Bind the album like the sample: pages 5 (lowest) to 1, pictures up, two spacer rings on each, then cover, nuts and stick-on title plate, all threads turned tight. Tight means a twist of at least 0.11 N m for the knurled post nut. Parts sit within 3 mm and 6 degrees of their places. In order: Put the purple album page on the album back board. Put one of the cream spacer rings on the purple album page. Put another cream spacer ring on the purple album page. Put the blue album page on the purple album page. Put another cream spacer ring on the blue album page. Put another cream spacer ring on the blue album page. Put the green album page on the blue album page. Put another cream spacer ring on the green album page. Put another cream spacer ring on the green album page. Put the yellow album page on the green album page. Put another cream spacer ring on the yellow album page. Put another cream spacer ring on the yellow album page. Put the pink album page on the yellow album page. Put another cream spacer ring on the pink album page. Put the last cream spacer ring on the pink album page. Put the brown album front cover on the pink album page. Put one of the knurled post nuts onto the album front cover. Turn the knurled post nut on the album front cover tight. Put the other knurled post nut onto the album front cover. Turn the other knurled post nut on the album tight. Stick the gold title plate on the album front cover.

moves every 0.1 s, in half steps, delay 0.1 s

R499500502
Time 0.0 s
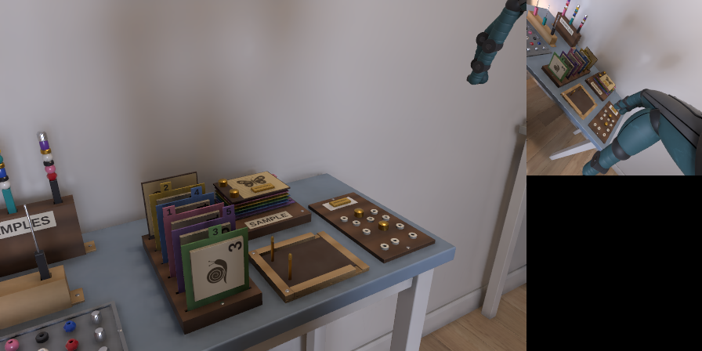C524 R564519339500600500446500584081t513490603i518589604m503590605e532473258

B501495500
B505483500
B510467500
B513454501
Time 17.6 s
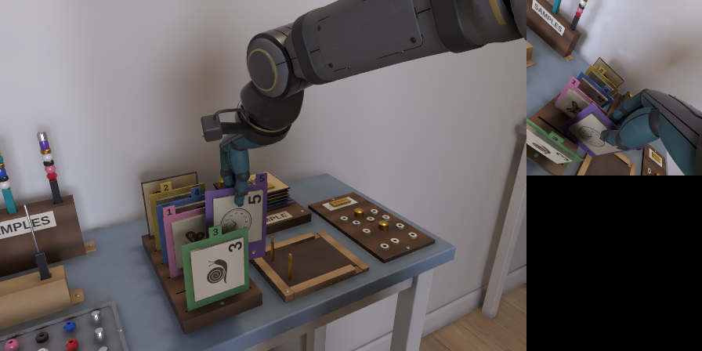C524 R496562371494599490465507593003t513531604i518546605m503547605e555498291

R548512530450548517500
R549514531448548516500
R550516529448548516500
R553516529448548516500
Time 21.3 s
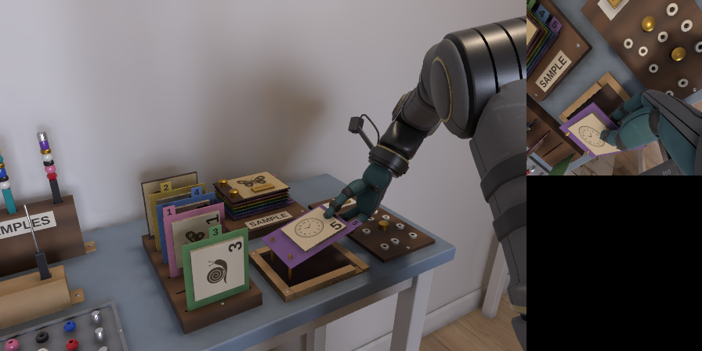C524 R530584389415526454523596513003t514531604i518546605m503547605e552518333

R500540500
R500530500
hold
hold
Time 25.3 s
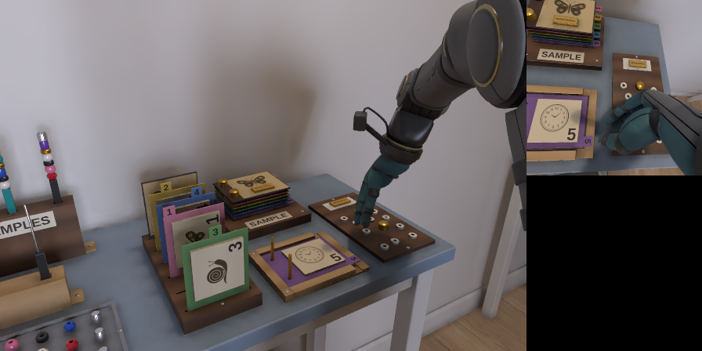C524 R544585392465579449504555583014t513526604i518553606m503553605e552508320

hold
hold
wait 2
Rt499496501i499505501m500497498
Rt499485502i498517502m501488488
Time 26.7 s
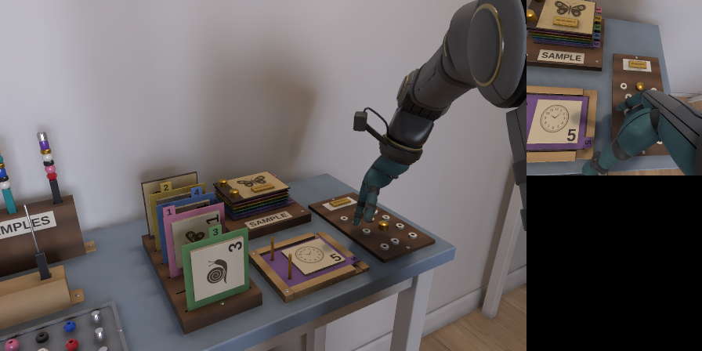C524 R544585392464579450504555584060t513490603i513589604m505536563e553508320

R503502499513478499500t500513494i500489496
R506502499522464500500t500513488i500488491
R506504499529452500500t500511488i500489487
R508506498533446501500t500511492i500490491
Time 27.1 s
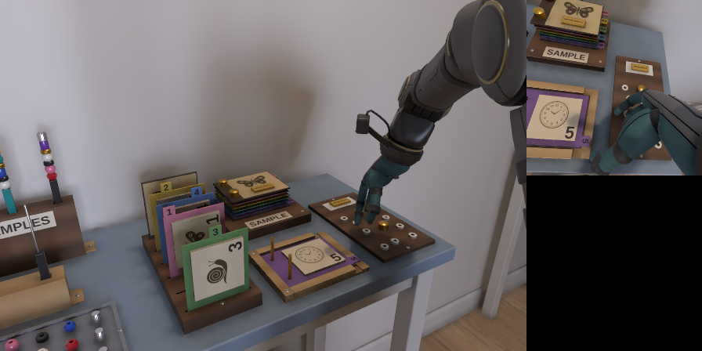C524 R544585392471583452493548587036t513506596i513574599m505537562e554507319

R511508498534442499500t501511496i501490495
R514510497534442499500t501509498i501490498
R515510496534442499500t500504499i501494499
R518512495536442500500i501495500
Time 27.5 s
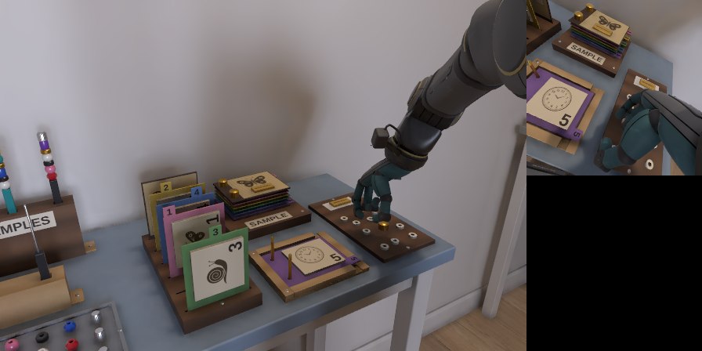C524 R547587392486591462464531588019t514518590i514561591m505537562e556505316

R518510495536442500500t500499500
R518510495536440500500t500501500
R518510495534440499500t501503500i500499500
R518510495534442499500t500501500i500498500
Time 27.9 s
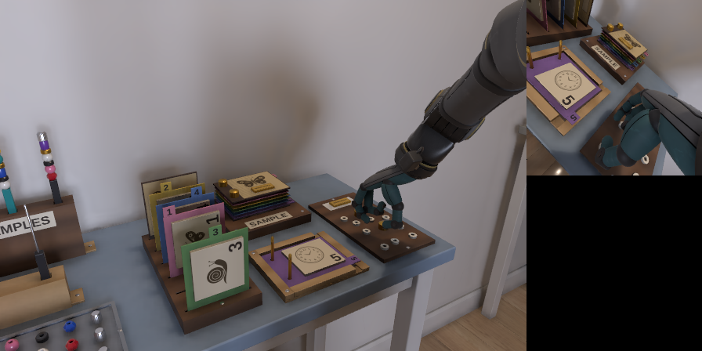C524 R550589392496598479436514576016t514519590i514558592m505537562e559505315

R517508497534444499500t500503499i500496498m500500498
R514506497529454500500t499500500i500499500m500499500
R512504496522464500500t500501500i500501500m500500501
R508502498512478501500m500500501
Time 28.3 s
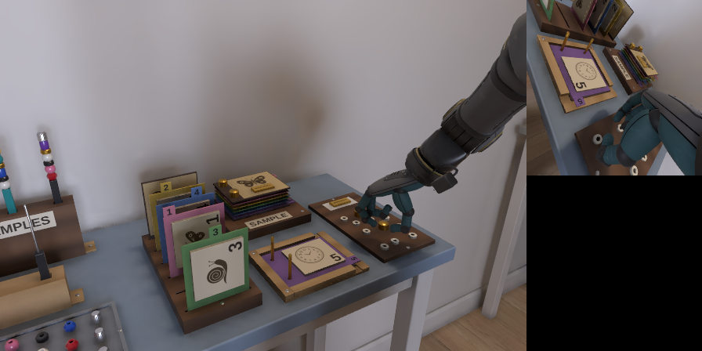C524 R553590392500600496416502554013t514521590i515556591m505536562e562505315

hold
R502500501
hold
hold
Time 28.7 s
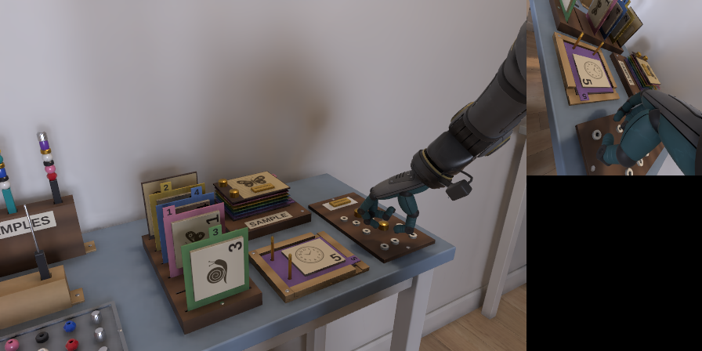C524 R554590391500600500412500548013t514521590i514557591m505537562e562505315

R500516500
R500532500
R500544500
R500542500
R500534500
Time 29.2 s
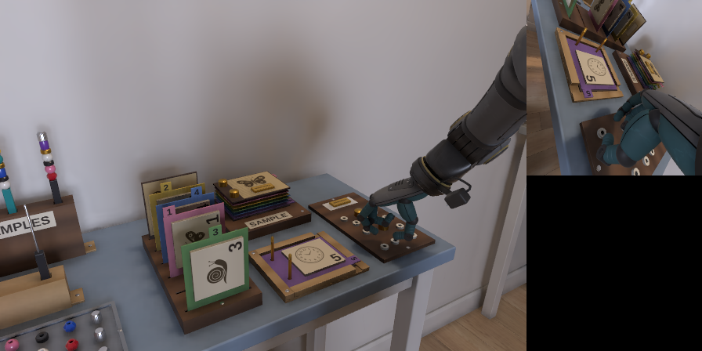C524 R554595391500600500413500548013t514521590i514557591m505537562e563506318

R500524500
R500514500
R500508500
hold
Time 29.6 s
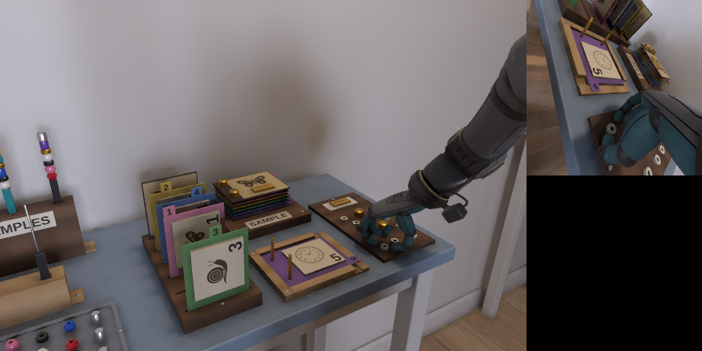C524 R554599391500600500413500548013t514521590i514557591m505537562e563507319

Rt500502501i500498501
Rt500505500i500496501
hold
Ri501495500
Ri501495500
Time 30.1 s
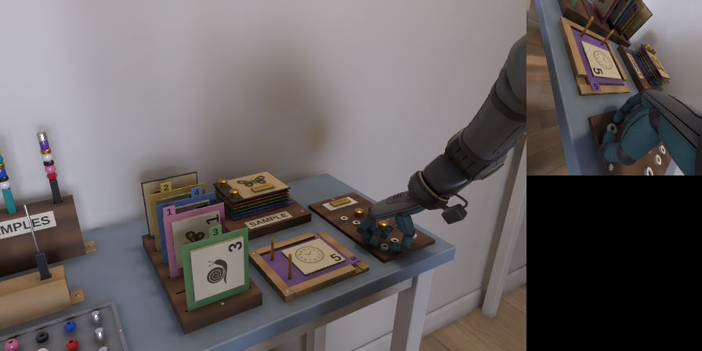C524 R554599391500600500413500548007t514525590i515554591m505537562e563507320

Rt500502500
Ri500496501
Rt500498500i499500500
Rt501500499i500499499m500500499
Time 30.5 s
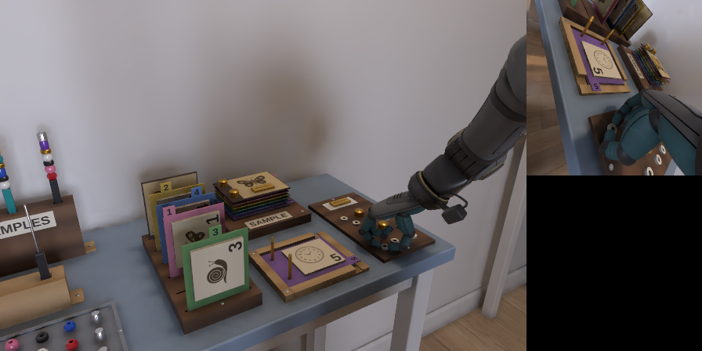C524 R554599391500600500413500548004t514526590i515549591m505537562e563507319

Rt501502499i501498499m500500497
Rt501503499
Rt500503499i500497499m500500497
Rt500503499m500500497
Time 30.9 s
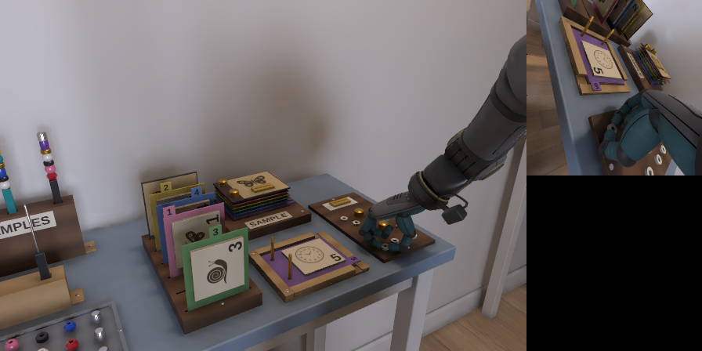C524 R554599391500600500413500548004t514527590i516549591m505537559e563507320

hold
Rm500500497
hold
Rm500500498
R499496502
R499490502
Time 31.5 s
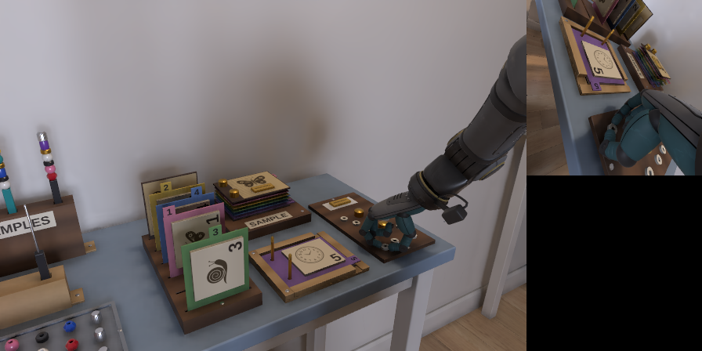C524 R554599391500600500413500548004t514527590i515549591m505537555e563507319

R497480501
R491470496
R472464488500498500500
R448460477500496500500
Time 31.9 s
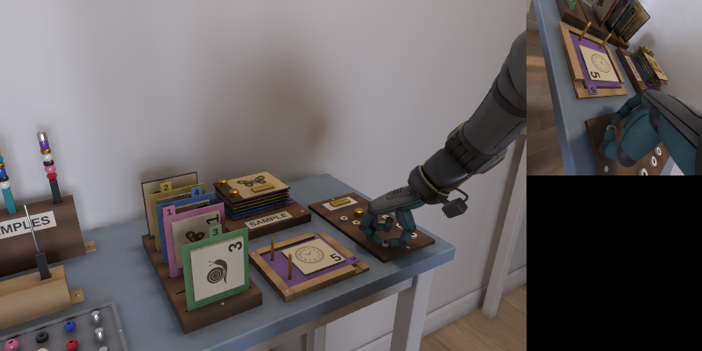C524 R552595391500600500412500548003t514527590i515549591m505537555e563506317

R420460465500492500500
R398462455500490500500
R380468448500488500500
R375474445500488500500
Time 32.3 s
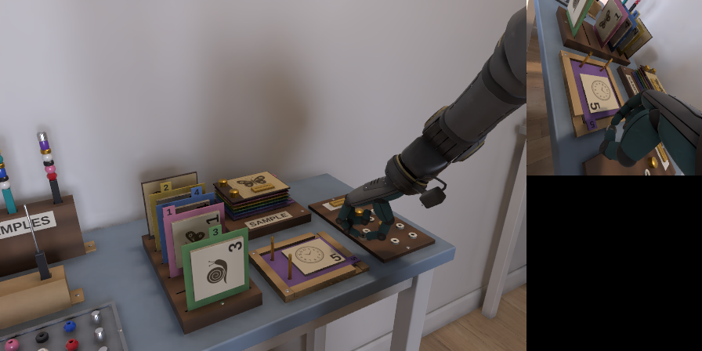C524 R537589384500600500410500544003t514527590i515549591m505537555e559502308

R378480444500488500500
R386484447500490500500
R404488457
R427492468499496502500
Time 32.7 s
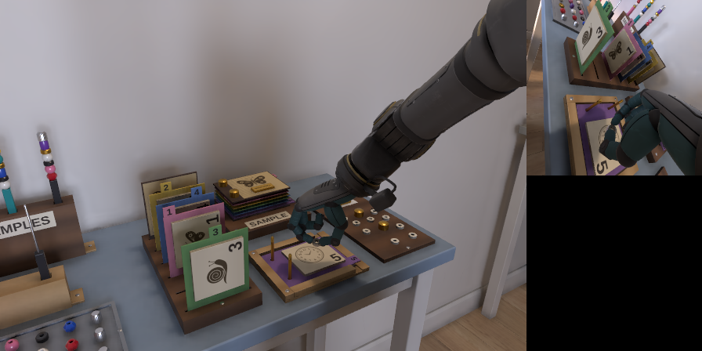C524 R518586375500600500408500539003t514527590i515549591m505537555e555500301

R453496480
R475498490
hold
hold
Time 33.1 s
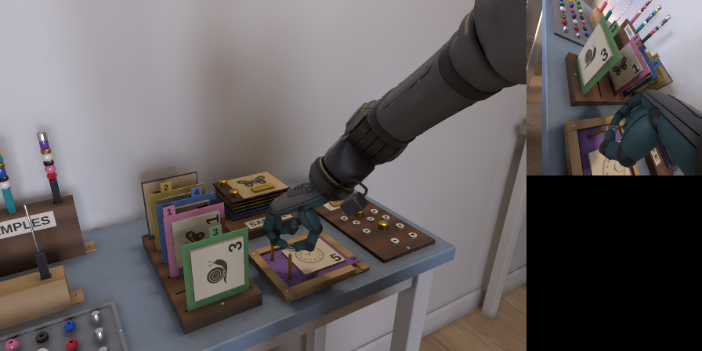C524 R512586372500600500407500538003t514527590i515549591m505537555e555500300

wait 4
R502500501
hold
hold
R500506500
R499510497
R499514497
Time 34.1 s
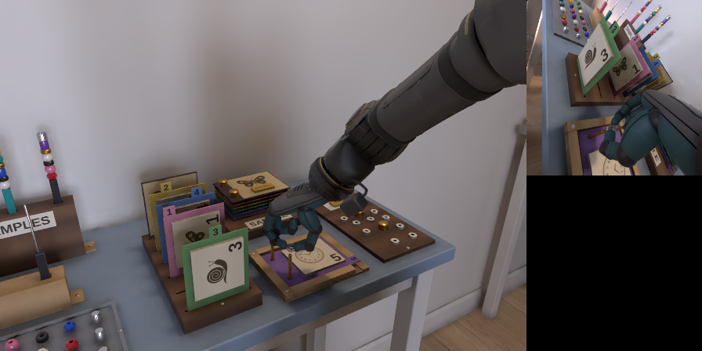C524 R512586372500600500407500538003t514527590i515549591m505537555e555500300

R499514497
R500516500
R500520500
R500530500
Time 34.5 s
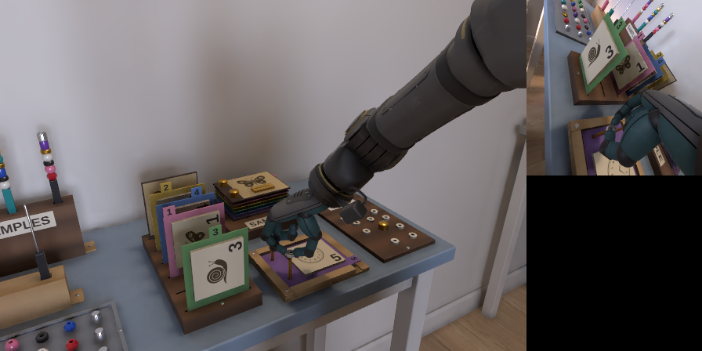C524 R512589372500600500407500538003t514527590i515549591m505537555e554500301

R500538500
R500544500
R501542503m500501499
R502532501t500501500i500499500m500500499
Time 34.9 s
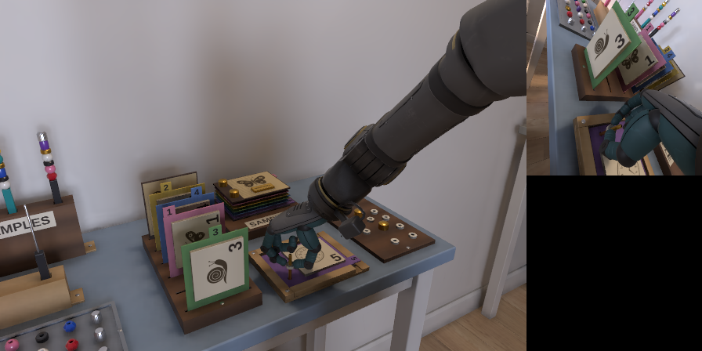C524 R512595372500600500407500538003t514527590i515549591m505537555e554501305

Rt500499500i500501500m500500501
Rt500498500i500502500m500499501
Rt500497500i500503500
Rt500497500i500503500
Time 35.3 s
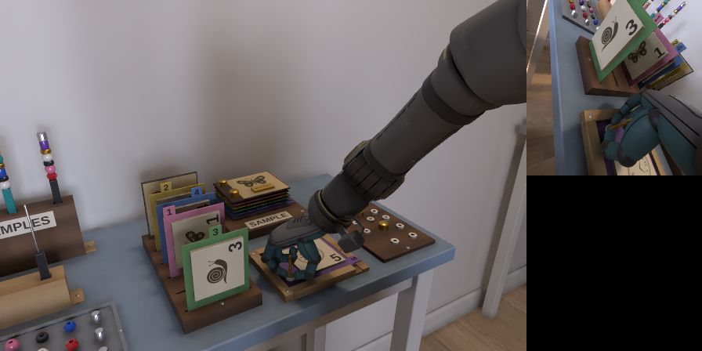C524 R512598372500600500407500538005t514526590i515550591m505537555e554501307

Rt500499500
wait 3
R499476502t500497500i499504500m500500502
R499454502m500499503
R504434505i499504501m500500506
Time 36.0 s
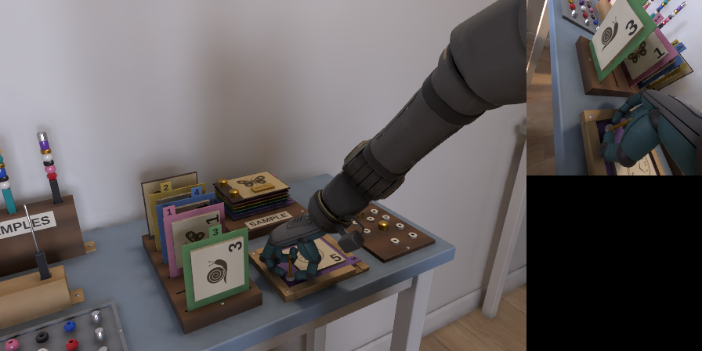C524 R512596372500600500407500538010t514523590i515554591m505536556e554501305

R513434509t500499501
R538454530498504499500
R566478552498506499500m500501502
R598500573500510500500
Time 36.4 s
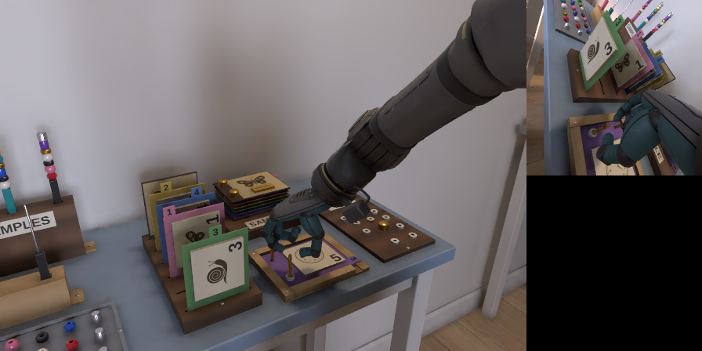C524 R515587374500600500408500539013t514521591i514557592m505536561e555500302

R620510583500512500500
R634514583501512498500
R639516579501512498500
R639516565501510498500
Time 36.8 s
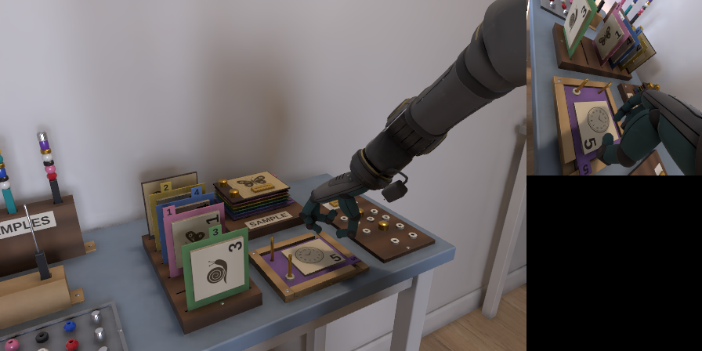C524 R534588387500600500410500544013t514521591i514557592m505537562e558503312

R632514551500510500500
R611510529
R583506513
R548504504
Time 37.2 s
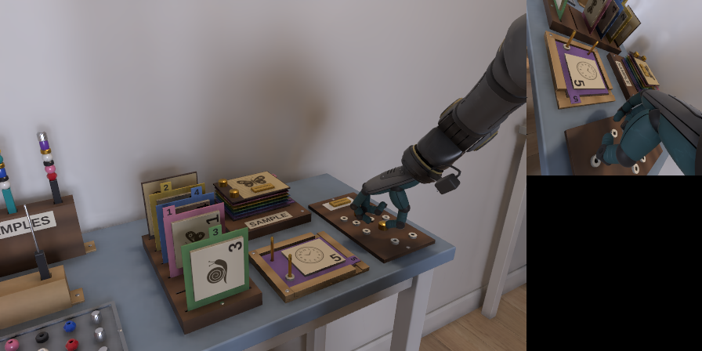C524 R555590395500600499413500549013t514521591i514557592m505537562e563507319

R522502500
hold
hold
hold
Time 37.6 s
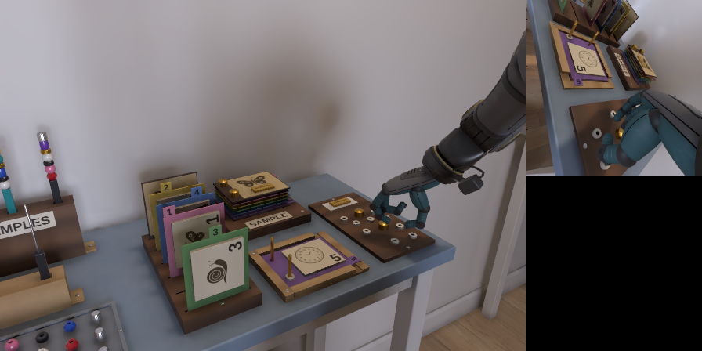C524 R560591396500600500413500549013t514521591i514557592m505537562e564507319

hold
hold
R497498501
hold
hold
R498500499
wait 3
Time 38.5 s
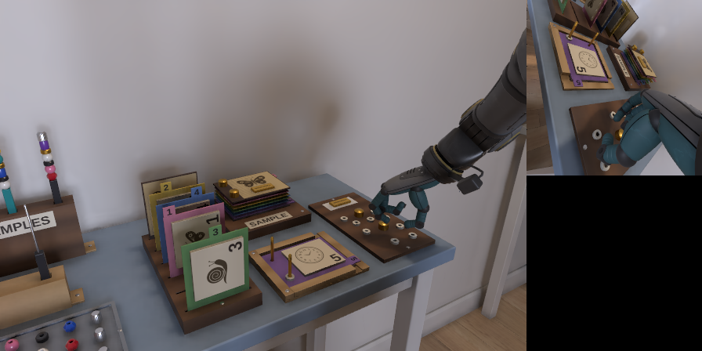C524 R559590395500600500413500549013t514521591i514557592m505537562e564507319

R500516500
R500532500
R500544500
R499542502
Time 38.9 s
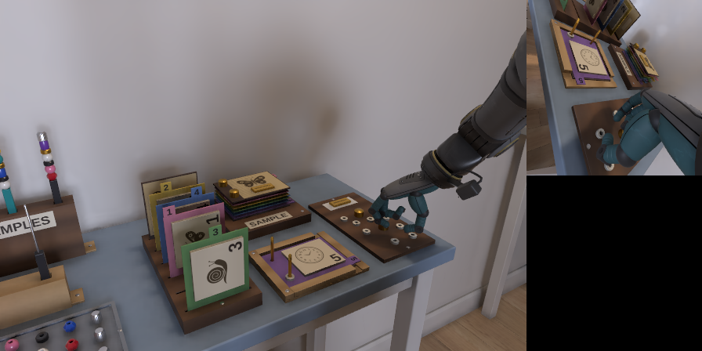C524 R559594395500600500413500549013t514521591i514557592m505537562e565508321

R499534502
R499524502
R500514500
hold
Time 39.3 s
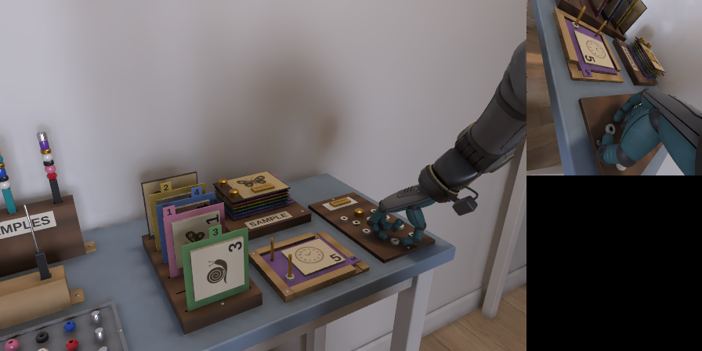C524 R559599395500600500413500549013t514521591i514557591m505537562e565510323

R500502500
Rt500503500i500497500
Rt500505500i500495501
hold
R500502500i500495501
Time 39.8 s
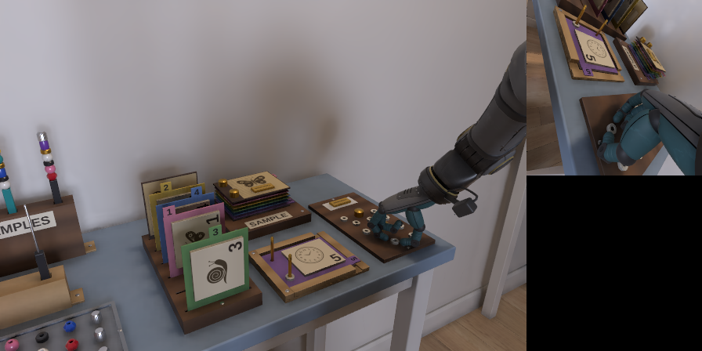C524 R559599395500600500413500549007t514525591i515553592m505537562e565510323

Ri501495500
Rt501502500i501495500
Rt500502500i500495500
Rt500500499i500499499
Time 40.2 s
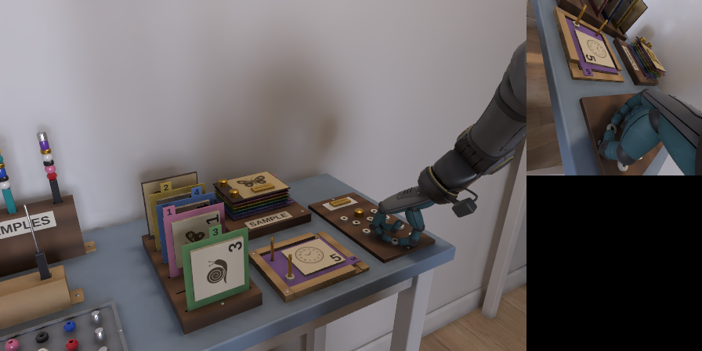C524 R559599395500600500413500549004t515527591i515549592m505537562e565509323

Rt500502498i500497498m500500497
hold
Rt501504499i501496499
Rm500500497
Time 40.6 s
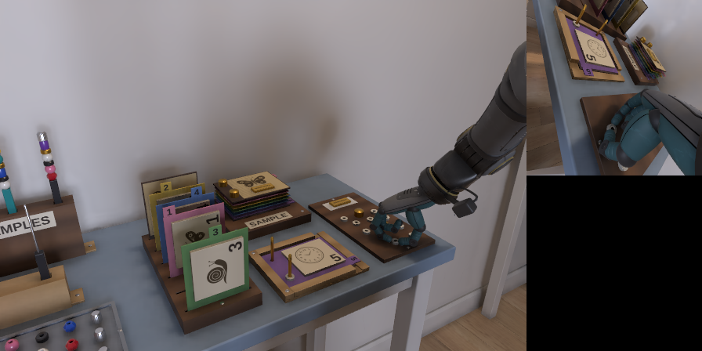C524 R559599395500600500413500549004t514526590i515549591m506537560e565510323

hold
Rm500500497
hold
Rm500500497
hold
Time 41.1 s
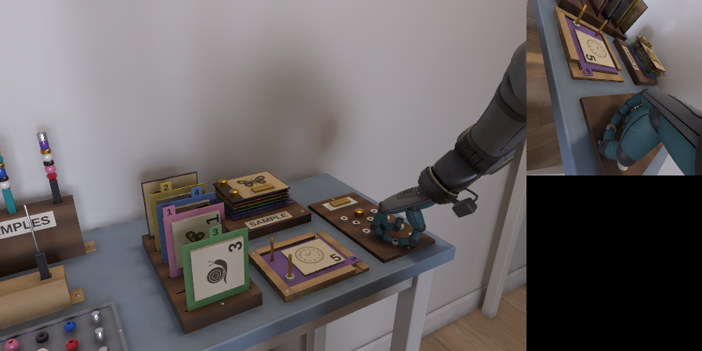C524 R559599395500600500413500549004t515527590i516549592m506537555e565510323

R500498500
R500490500
R493478500
R481466497
R455460491500496500500t500504498i500495498
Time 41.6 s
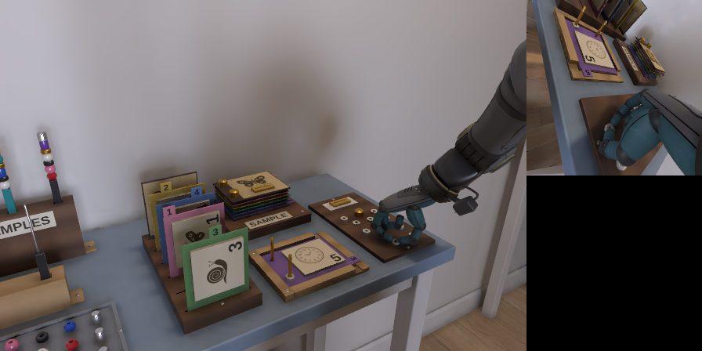C524 R558597395500600500413500549003t515527591i516548592m506537554e565509321

R421458485500494500500
R389462478500490500500
R365466474500490500500
R356472470500488500500
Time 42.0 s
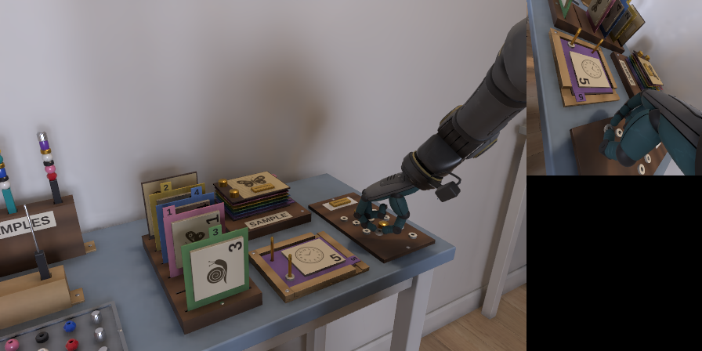C524 R546591393500600500411500546003t515527591i515548592m506537554e560505315

R351476470500490500500
R353480471500490500500
R359484473500490500500
R379490476
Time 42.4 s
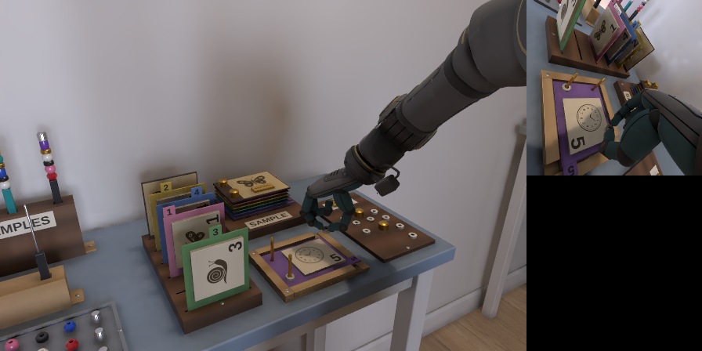C524 R519587387501600500408501540003t515527591i515548592m506537554e555503311

R404494481
R438496487
R468498493
hold
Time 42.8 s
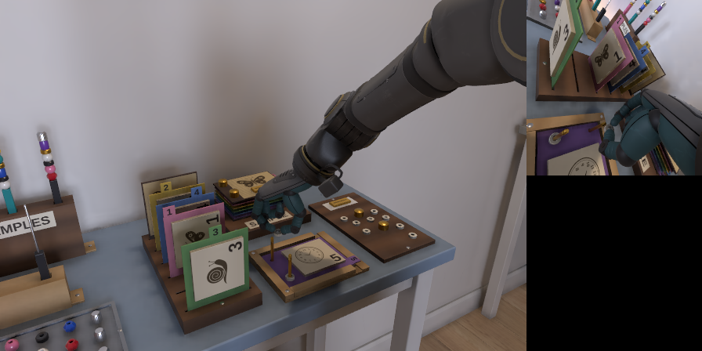C524 R506586384501600500408501538003t515527591i515548592m506537554e552503311

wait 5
R502500501
hold
hold
R502504501
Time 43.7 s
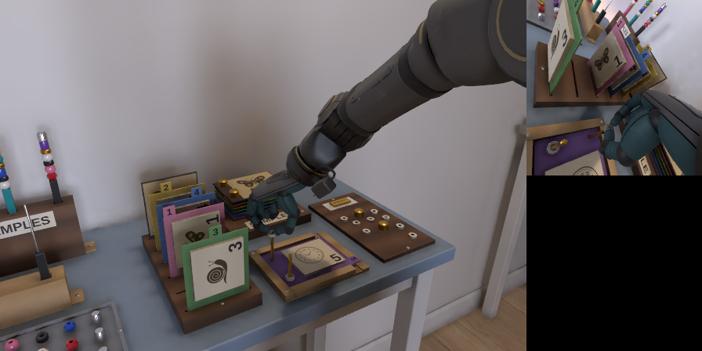C524 R506586384500600500408500538003t515527591i515548592m506537554e552503311

R501510503
R501514503
R499516502
R500516500
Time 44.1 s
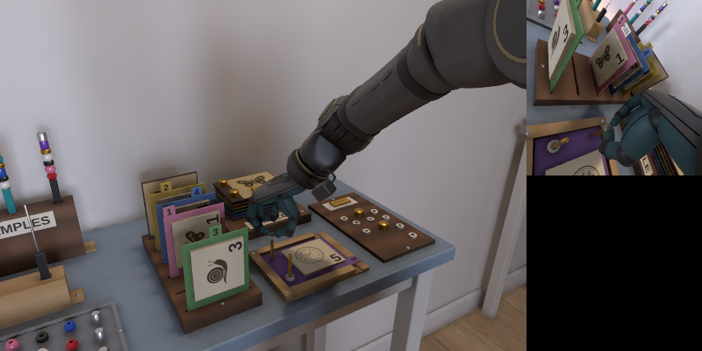C524 R506588384500600500408501538003t515527591i515548592m506537554e552503312

R500520500
R500528500
R500538500
R500542500
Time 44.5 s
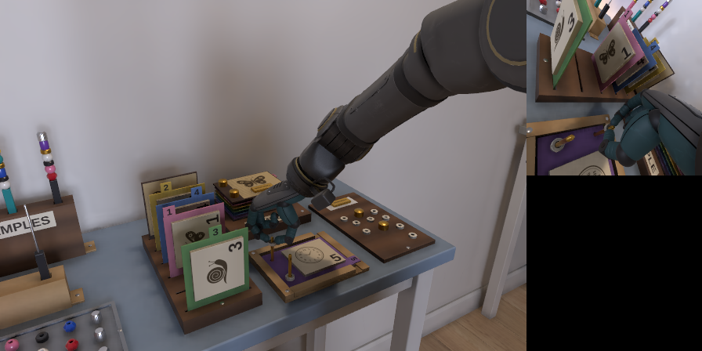C524 R506592384500600500408500538003t515527591i515548592m506537554e551504314

R502540501t500503499i501497498
R502526501t500501500i500499500
Rt500499500i500501500
Rt500498500i500502500
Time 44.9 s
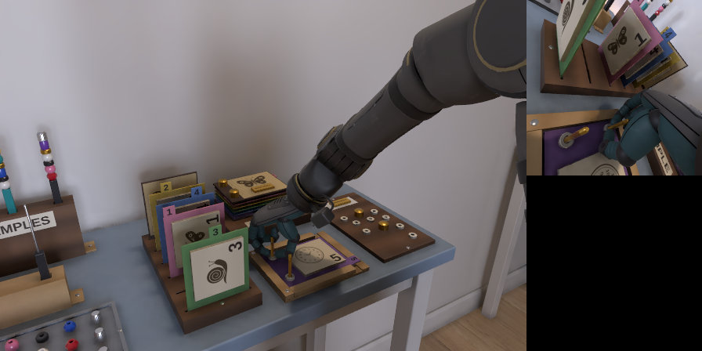C524 R506597384501600500408501538003t515527591i515548592m506537554e551506316

Rt500497500i500503500
Rt500496500i499507500m500500503
Rt500498500m500500505
Rt499500500m500500505
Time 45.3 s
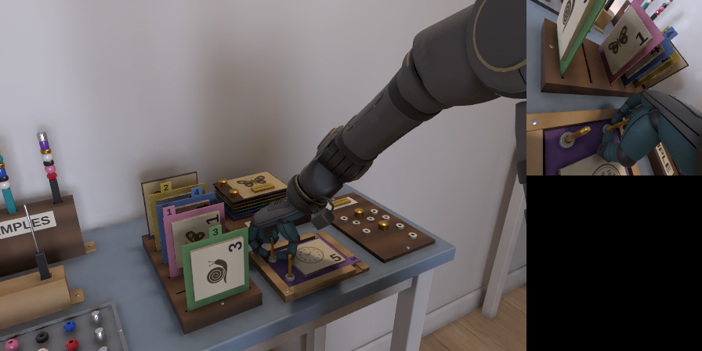C524 R506597384501600500408501538010t515523591i515554592m506537557e551506316

Rt500501500m500500505
hold
hold
R500484500t500498500i500502500
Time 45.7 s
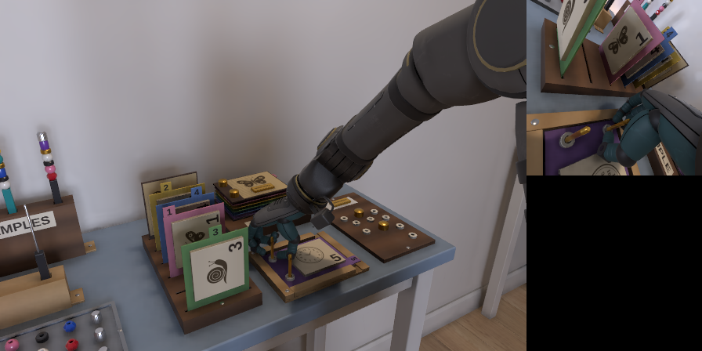C524 R506597384501600500408501538010t515524591i514555592m506537562e551506316

R500466500m500500501
R500444500
R500432500
R501436503
